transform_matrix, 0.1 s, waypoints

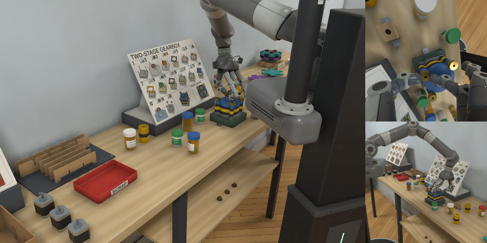R 603 -4 109, -23 -5 -97, -95 -21 24, 16, tips 0 -23 158, 30 95 176, 0 17 161, -30 107 171. Base. Camera -662 644 647, 85 -29 -44, -32 -95 1
matrix: 0.215 -0.948 -0.233 0.603 -0.977 -0.210 -0.047 -0.004 -0.005 0.238 -0.971 0.109; gripper: 0.016; thumb: 0.000 -0.023 0.158; index: 0.030 0.095 0.176; middle: 0.000 0.017 0.161; ring: -0.030 0.107 0.171
base: 0.000 0.000 0.000

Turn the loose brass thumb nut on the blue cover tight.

matrix: -0.088 -0.967 -0.240 0.603 -0.996 0.086 0.022 -0.004 0.000 0.241 -0.970 0.108; gripper: 0.002; thumb: 0.000 -0.004 0.147; index: 0.030 0.096 0.176; middle: 0.000 -0.014 0.140; ring: -0.030 0.109 0.170
